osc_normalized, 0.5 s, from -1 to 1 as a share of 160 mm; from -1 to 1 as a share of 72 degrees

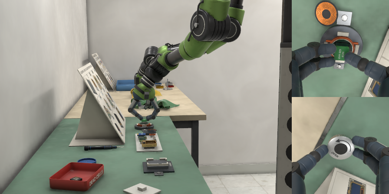R 530 -221 60, -1 0 -100, -86 51 2, 39, tips 0 -29 145, 12 27 146, -12 27 146. L 456 -26 33, 0 0 -100, 92 38 0, 12, tips 0 15 129, 12 -15 131, -12 -15 131. Base. Camera -64 1394 356, 34 -93 -15, -94 -34 -2

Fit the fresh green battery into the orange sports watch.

[0.000, 0.000, 0.000, 0.000, 0.000, 0.000, 0.63, 0.000, 0.000, 0.000, 0.000, 0.000, 0.000, 0.000, 0.000, 0.000, 0.000, -0.005, -0.016, 0.000, 0.000, 0.000, 1.00, 0.000, 0.000, 0.000, 0.000, 0.000, 0.000, 0.000, 0.000, 0.000, 0.000, 0.000, 0.000]
